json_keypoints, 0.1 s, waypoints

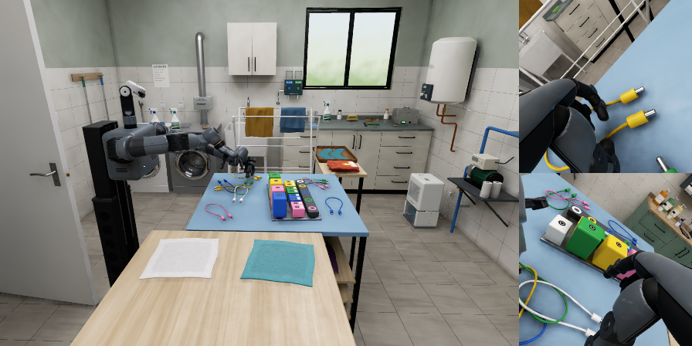R 554 112 180, 0 1 -100, 100 -10 0, 71, tips 17 -13 122, 29 105 124, 6 44 75, -13 40 67. L 625 397 20, 0 0 -100, -24 -97 0, 14, tips 17 -25 108, 26 -67 109, 6 -44 75, -13 -41 67. Base. Camera 820 -1502 736, -6 94 -34, 100 7 0
{"right": {"points": [553.0, 110.8, 300.1, 508.3, 116.5, 180.0, 598.7, 107.9, 180.3], "thumb": [16.9, -13.0, 121.9], "index": [29.0, 105.0, 123.5], "middle": [5.6, 43.9, 74.9], "ring": [-13.1, 40.2, 66.6]}, "left": {"points": [625.5, 397.3, 140.3, 621.1, 380.3, 20.4, 629.3, 413.3, 20.2], "thumb": [17.5, -25.3, 107.7], "index": [25.8, -67.3, 108.7], "middle": [5.6, -44.2, 74.9], "ring": [-13.1, -40.6, 66.8]}, "base": [0.0, 0.0, 0.000]}

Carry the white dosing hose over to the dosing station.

{"right": {"points": [552.4, 110.7, 300.9, 508.0, 116.6, 180.7, 598.3, 108.1, 181.2], "thumb": [16.8, -12.7, 121.9], "index": [29.1, 105.9, 123.5], "middle": [5.6, 43.7, 75.0], "ring": [-13.0, 40.2, 66.5]}, "left": {"points": [623.9, 397.4, 126.0, 619.9, 380.1, 6.1, 628.3, 413.6, 5.9], "thumb": [18.2, -24.9, 106.9], "index": [25.8, -67.7, 108.7], "middle": [5.6, -43.7, 75.0], "ring": [-13.1, -40.7, 66.8]}, "base": [-0.2, 0.0, 0.001]}
